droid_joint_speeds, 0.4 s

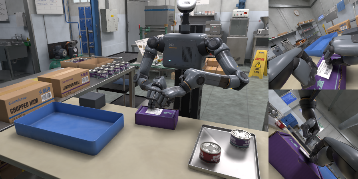R joints 24 17 -49 94 -44 -46 64, 634 35 928, 71 3 -70, 67 27 69, 0, tips 16 43 124, 24 55 124, 6 53 125, -14 43 56. L joints 33 44 -30 102 58 -47 13, 662 101 947, 16 -37 -92, -81 48 -34, 0, tips 26 -42 81, 23 -46 123, 6 -44 75, -13 -40 67. Torso joints 634. Base. Camera 1543 490 1371, -80 -50 -32, -52 85 -2

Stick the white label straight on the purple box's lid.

[0.18, 0.04, -0.19, -0.05, 0.07, -0.20, -0.53, 1.00, 0.000, 0.000, 0.000, 0.000, 0.000, 0.000, 0.000, 0.000, 0.000, 0.000, 0.000, 0.000, 0.02, -0.10, -0.07, -0.07, -0.01, 0.00, 0.04, 1.00, 0.000, 0.000, 0.000, 0.000, 0.000, 0.000, 0.000, 0.000, 0.000, 0.000, 0.000, 0.000, 0.000, 0.000, 0.000, 0.000]
